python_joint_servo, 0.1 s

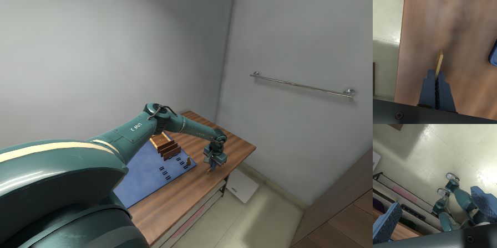R joints -19 130 36 113 -51 85 90, 370 -278 420, -1 -1 -100, -76 -65 1, 110. L joints 79 32 -113 65 -87 60 24, 542 249 30, 0 1 -100, 18 98 1, 3. Torso joints 454. Base. Head 40 34. Camera 97 57 621, 63 53 -56, 64 -77 0
right.servo_j([-0.325, 2.271, 0.621, 1.971, -0.893, 1.492, 1.571])
right.gripper.move(0.110)
left.servo_j([1.378, 0.555, -1.979, 1.135, -1.510, 1.045, 0.420])
left.gripper.move(0.003)
torso.move(0.454)
base.move(0.000, 0.000, 0.000)
head.move(0.699, 0.593)

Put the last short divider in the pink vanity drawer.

left.servo_j([1.382, 0.558, -1.978, 1.141, -1.511, 1.048, 0.423])
left.gripper.move(0.000)
